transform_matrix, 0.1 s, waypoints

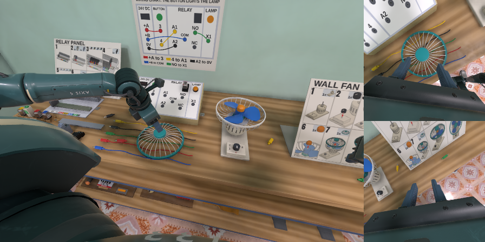R 519 -170 218, 61 -1 -79, -1 -100 0, 36. L 420 390 135, 37 2 -93, -37 -91 -17, 66. Base. Head 34 41. Camera 99 48 542, 62 43 -66, 57 -82 0
right matrix: 0.790 -0.013 0.613 0.519 -0.008 -1.000 -0.010 -0.170 0.613 0.003 -0.790 0.218; gripper: 0.036
left matrix: 0.851 -0.371 0.371 0.420 -0.406 -0.914 0.018 0.390 0.332 -0.165 -0.929 0.135; gripper: 0.066
base: 0.000 0.000 0.000
head: 0.601 0.720

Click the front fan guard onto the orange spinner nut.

left matrix: 0.904 -0.142 0.403 0.423 -0.166 -0.986 0.026 0.397 0.394 -0.091 -0.915 0.124
base: 0.000 0.000 0.001
head: 0.594 0.717
